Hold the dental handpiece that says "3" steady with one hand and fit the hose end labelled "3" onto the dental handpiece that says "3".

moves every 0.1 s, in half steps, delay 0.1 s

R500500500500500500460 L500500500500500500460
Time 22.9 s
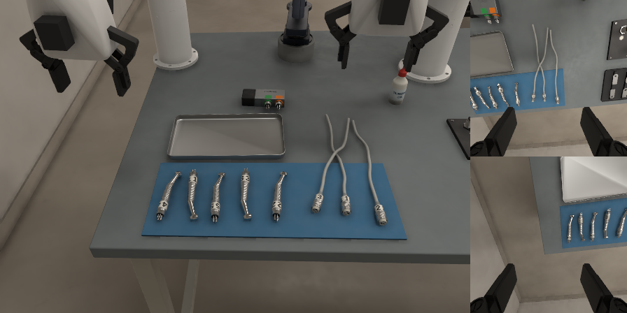C542 R447581383500600500599500483089e410519483 L555583395500600500599500484089e619497477

R503502499500504500460 L497504497498500499460
R506506500500512500460 L493512491497502501460
R517512501497526501500 L484530482493504501460
R529520499495542502460 L476546470488506502460
R538526498495556502460 L466562462483508504460
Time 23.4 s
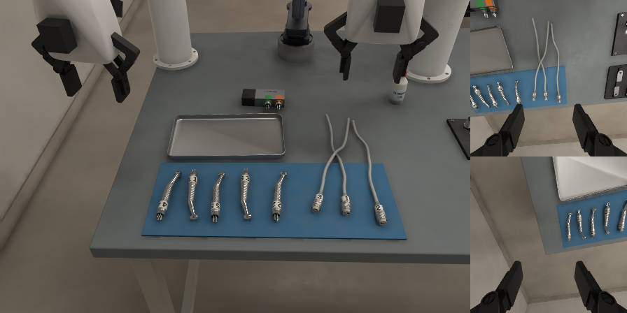C542 R449583383500600499596500471070e411518483 L553587392500600497598500482066e618497476

R542530498495566502465 L457570452481510505500
R544532499494572504500 L454578448480512507500
R548534500493574506500 L453580446480512507500
R548534499493574506500 L454582444477512508500
R546534498493574506500 L451580445477512508500
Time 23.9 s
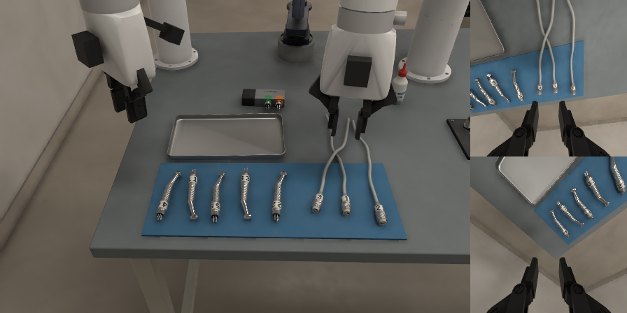C542 R460591382494600496564501423031e419512481 L543605380495598482596500473031e606499468

R546534500495576507500 L457574452480510507500
R548532500497574507500 L465560459482508508500
R546532500497576507500 L474542469486506507500
R546532500500574506500 L483528480491506505500
R548532500500574506500 L490512487
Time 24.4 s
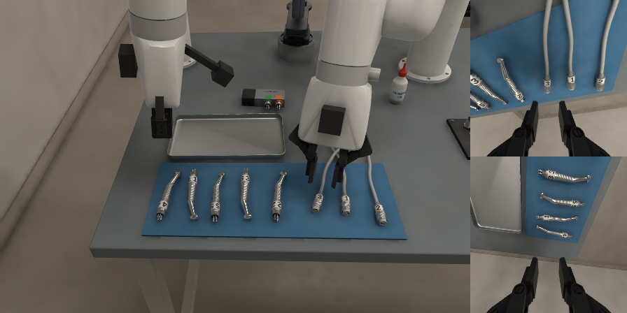C542 R471599383487599500504500400031e431510475 L535620370489595470594500466031e592506458

R548534499500574506500 L496506494
R548536500501574507500
R548534500503574508500e535522454
R548532500504574506500e534524456
R552532500504574506500e530526459
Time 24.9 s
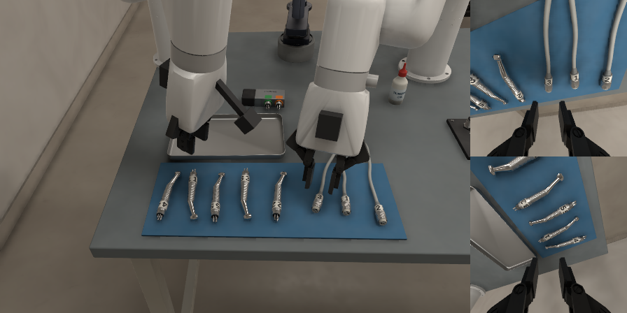C542 R483608383484598511444501417031e439514464 L534621369488594469594500465031e591507456

R546534500504576506500e516536457
R549534501505574504500e507540457
R548534500506574502500e500544459
R550534499506574502500e500542463
R544532499506568500500
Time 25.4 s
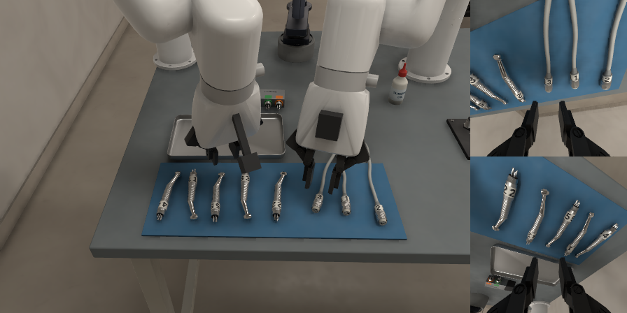C542 R495616383492597524405500468031e443523453 L534621369488594469594500465031e591507456

R539526499506556500500
R526518500504542500500e495520487
R519512501502526501500e489516491
R507506499500514500500
R504502500
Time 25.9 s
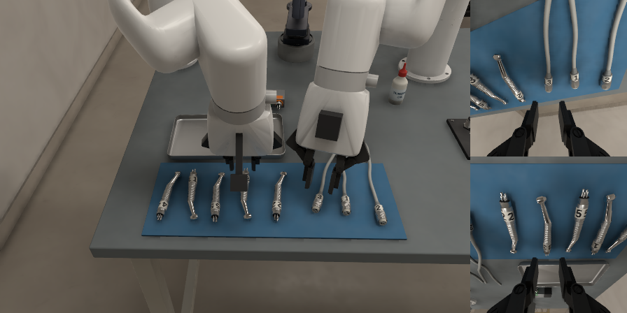C542 R502621383501596529400499506031e443530448 L534621369488594469594500465031e591507456

hold
hold
R500502500 L500504500
R500514500 L500514500
R502530501500502500500 L501530503
R501544503 L501542503
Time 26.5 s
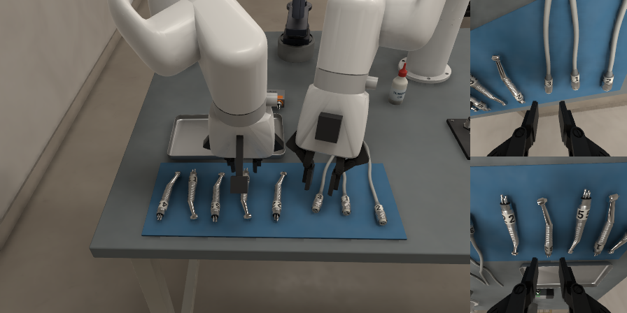C542 R502623383502596529400500507031e442530448 L534623369488594469594500465031e591507456

R501544503 L501546503
R502538501 L500540500
R499532502500500500492 L499530502498500499492
R500520500 L500520500
R500512500 L499512502
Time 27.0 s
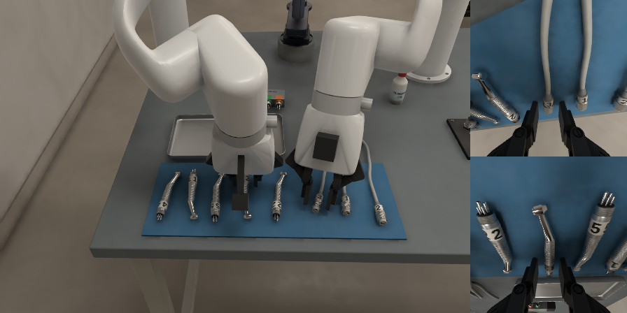C542 R503632384502596530400500508031e442534445 L534632369488594468594500466031e586511452

hold
hold
L500500500
L500500500
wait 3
R500502500500500500477 L500500500500500500477
hold
hold
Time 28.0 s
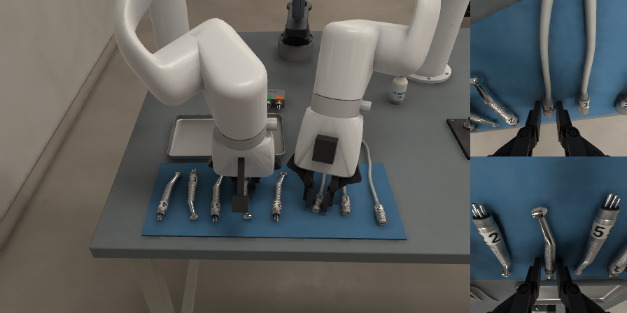C542 R503633383502596529400500508023e442535445 L534633369488594468594500465023e585512451

hold
hold
hold
hold
hold
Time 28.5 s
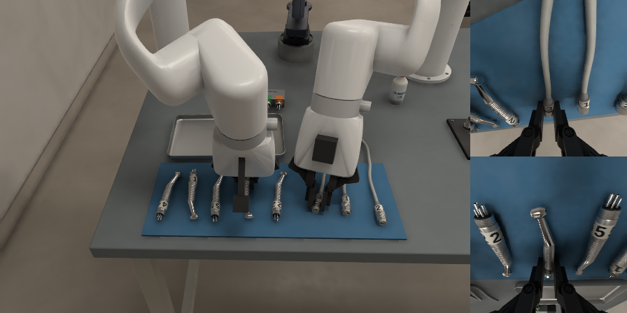C542 R503633383502596529400500508014e442535445 L534633370488594468594500465015e585512451

R497496501 L500494500
R497486501 L502484501
R503466497500502496500 L502468510501500503500e515482521
R516440494496506488500 L509452525
R537438485494512478500 L516452550503498503500
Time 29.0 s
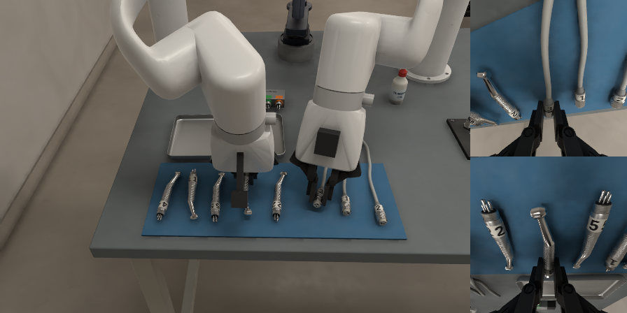C542 R503629383504596529400502509014e441534446 L535629371487594468594501465015e587510453

R567454474492516468500 L527464574502494505500
R594480468490518461500e488518493 L530482589504494506500
R603494461487520458500e491528485 L525490580502494505500
R596502462488520460500 L518494555
R582508469490516468500 L512498538502498501500
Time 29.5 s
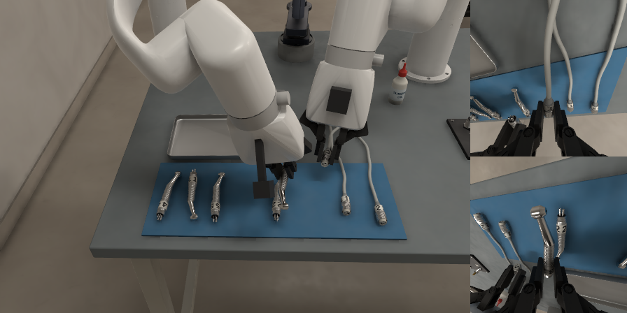C542 R522621376534592519407530521014e438535446 L540622388485594469595505469015e598502465

R562504476490512476500 L506500522
R541502485492508484500
R523502492496506490500 L501500503502500501500
hold
hold
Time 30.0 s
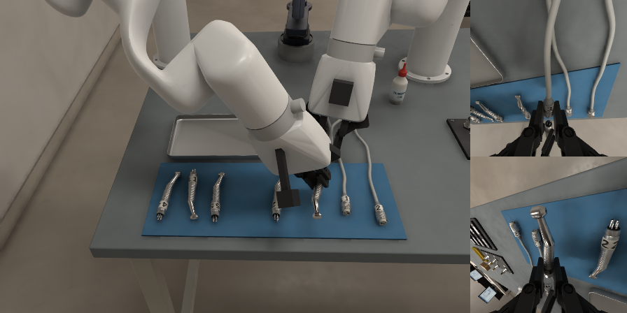C542 R534622372550586511415546527014e437541443 L541622392484594470595506470015e601500467

L499500502
hold
hold
hold
hold
R500500500496498488500
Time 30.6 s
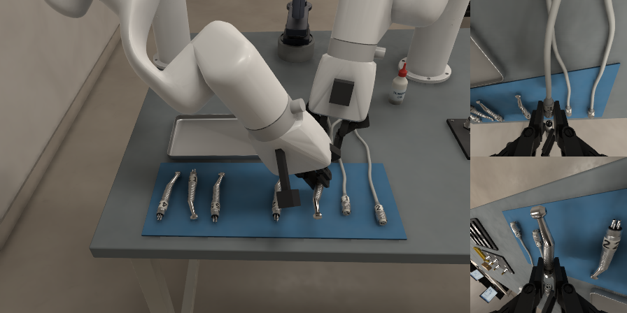C542 R534622372550586511415546527014e437541443 L541622392484594470595506470015e601500467

R500500500491496475500
R494502500490496468500
R497498501492496468500
R500498500494496478500
R500500500
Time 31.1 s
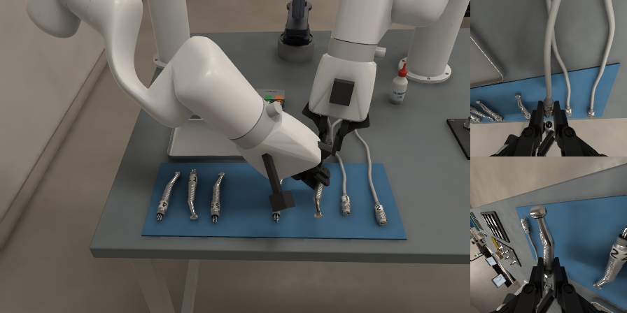C542 R533622372566575508426564521014e428547444 L541622392484594470595506470015e601500467

hold
hold
hold
hold
L499500493
L496500488
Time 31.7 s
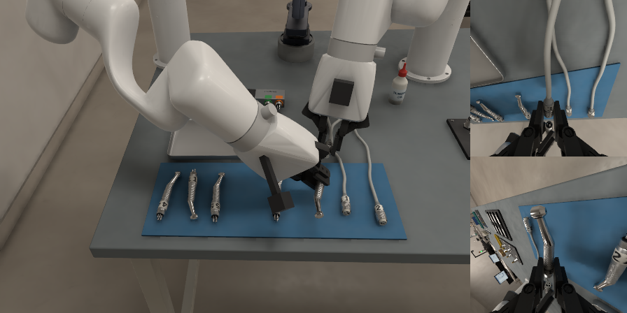C542 R533622372568573508427565520014e426549444 L541622392484594470595506470015e601500467

L495500481499498502500
L494502478
L493502475
L491498479
L495500485498500499500
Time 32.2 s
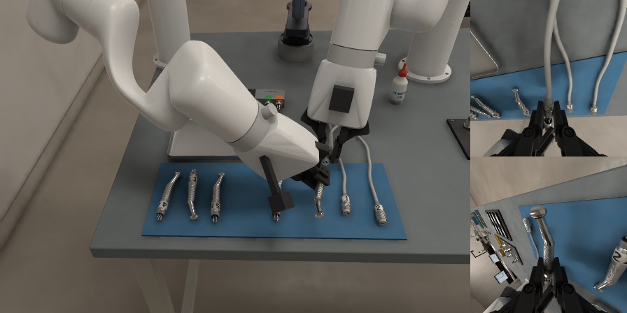C542 R533622372568573508427565520014e426549444 L540622387484594470595507471015e599501465

L496498488
L498500490
L499500493
L500500494
R499500502 L498498495
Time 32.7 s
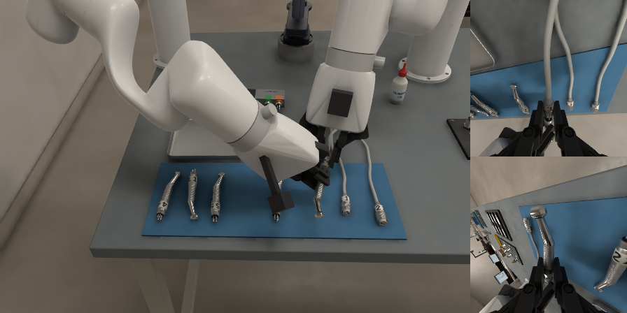C542 R533622372568573508427565520014e426549444 L539622385484594469595507471015e597502464

R500500504 L498498495
L498498495
R504500506 L499498493
R504502506503498499500 L499498493
L499498493497500501500
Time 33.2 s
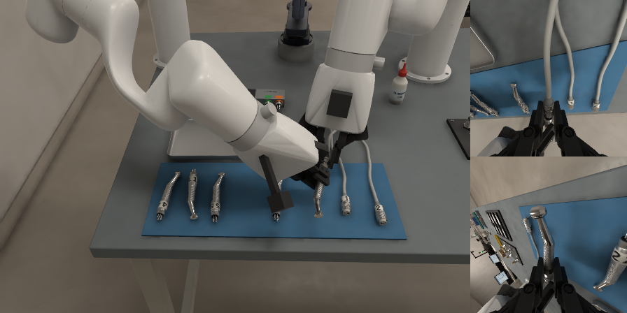C542 R533622372568573508427565521014e426549444 L539622384484594469595506470015e597502464

R507502509 L498498490
L498496490
R508502512 L498496490
R510502513503496499500 L498494488497498503500
L496494488
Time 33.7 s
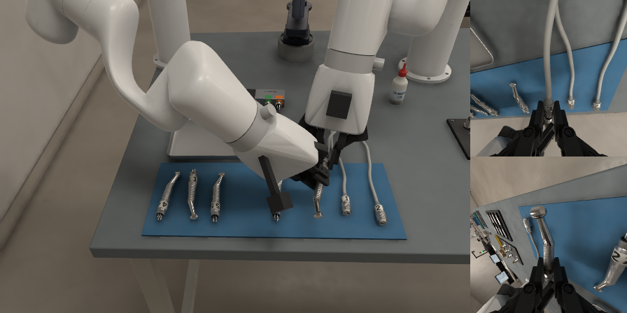C542 R533622372568573508427566521014e426549444 L539622384484594469595506470015e597502463

L497494486
L495494485
R511502515 L496494483
L496494483
hold
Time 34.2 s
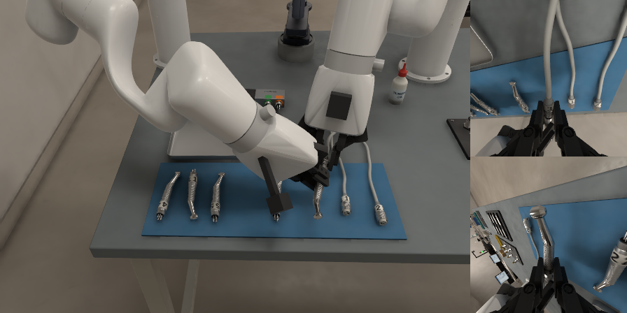C542 R533622372568573508428566521014e426549444 L538622383484594469595507470015e597503463

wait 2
R508502512 L499496491
R506500507502498501500 L500496494500500500500
R503500503500500500500 L500498496
R500498500 L501498498
R498500499500500500500 L499502502500500500500
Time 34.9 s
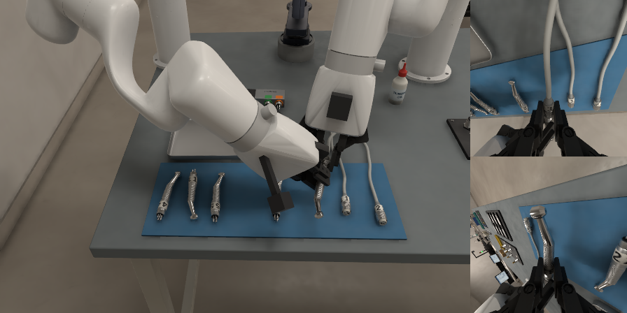C542 R533622372568573508427566521014e426549444 L538622382484594469595507470015e597503463

R497498497
L501502503
hold
hold
L501502503
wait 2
R500500500 L500500500
R500500500500500500517
hold
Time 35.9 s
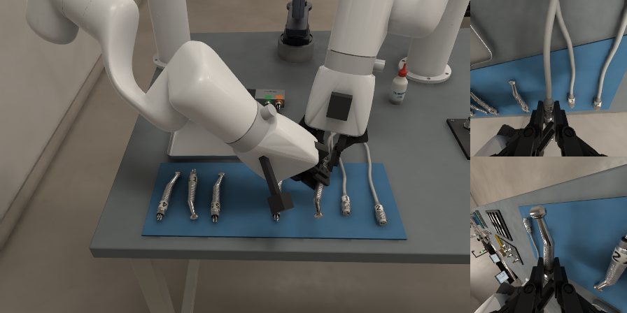C542 R533622372568573508427565521014e426549444 L538622382484594469595507470015e597503463

hold
hold
R501500503
hold
R496494500
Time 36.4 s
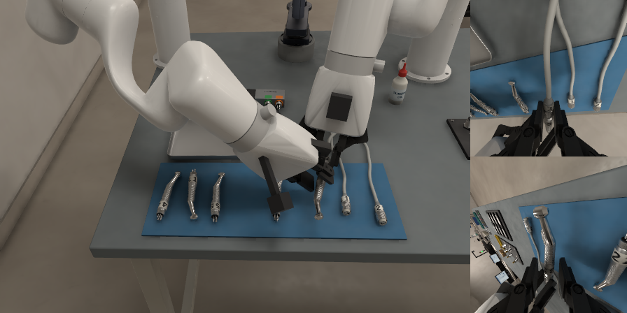C542 R533622372568573508427565521031e426549444 L538622382484594469595506470015e597503463

R486484498
R468468493 L500504500498500499500
R449452487 L500512504497500497500
R431444473 L502528510499500493500
R426444465 L503540508498500490500
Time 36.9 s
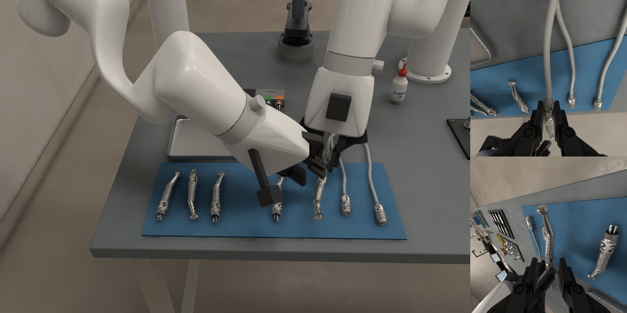C542 R529618372568573508427565521031e423547447 L538622382484594469595506470015e596503463

R431452462500500500540 L502544505498500490500
R437456463500500500540 L501538503
R450466470500500500540 L500526500
R465478479500498500540 L502516501
R481488488500498500540 L497508501
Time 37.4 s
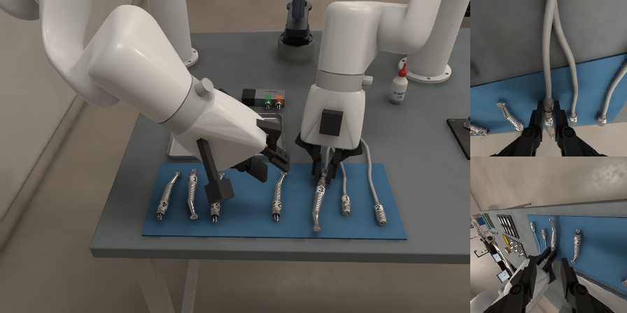C542 R512605363568573508427566521040e419544450 L539632384490594468596500470015e589507460

R493496495502500501540
hold
hold
hold
hold
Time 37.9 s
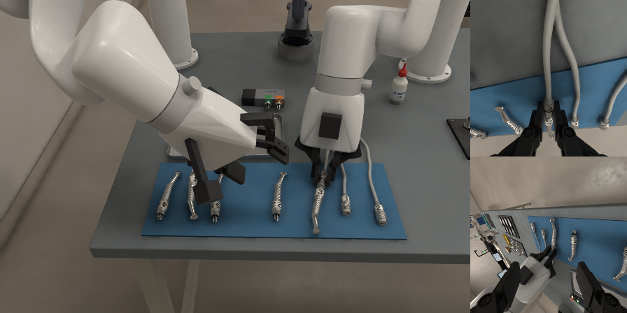C542 R509603361568573508427565521083e419545450 L539633384490594468595500470015e588507460

hold
L502500501500500500516
hold
hold
L500500500
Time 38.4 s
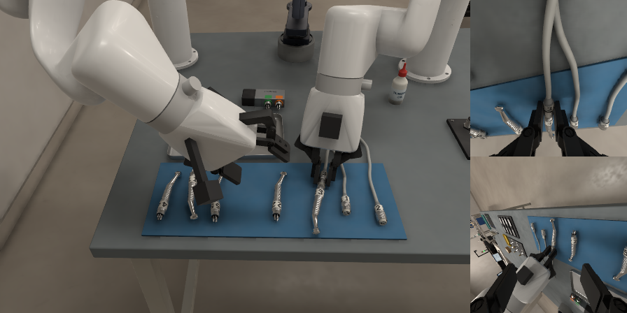C542 R509603361568573508427565521088e419545450 L539633384490594468595500470019e588507460

hold
hold
L500498500
L500486500
L500466500500500500540
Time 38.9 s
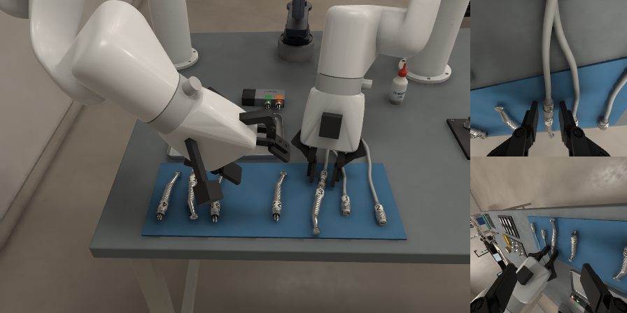C542 R509603361568573508427565521088e419545450 L539633384490594468595500470031e588507460

L504434506500500500540
L512408514500500500540
L521396526500500500540
L531402535500500500540
L529428534501500498540
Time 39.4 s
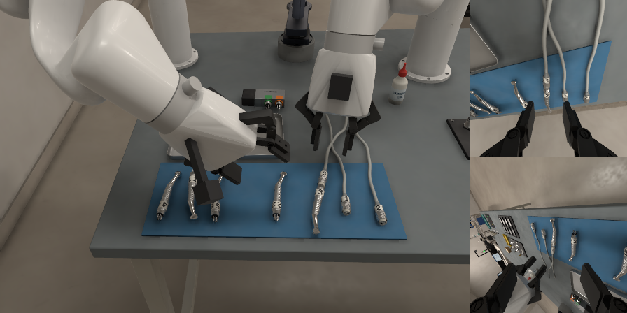C542 R509603361568573508427565521088e419545450 L541614387489594467595500470047e602500468

L520452524501500498538
L512480514
R500500500
hold
hold
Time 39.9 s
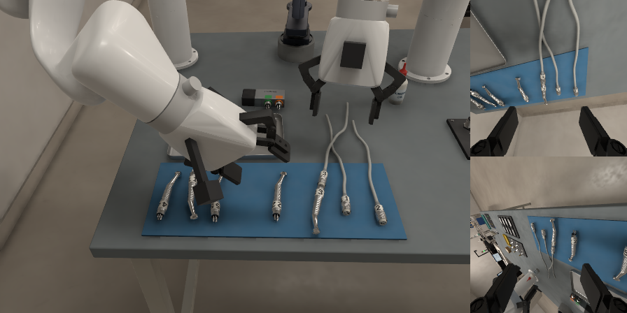C542 R509603361568573508427565521088e419545450 L545606392490594467595500470089e615497474

hold
hold
hold
hold
hold
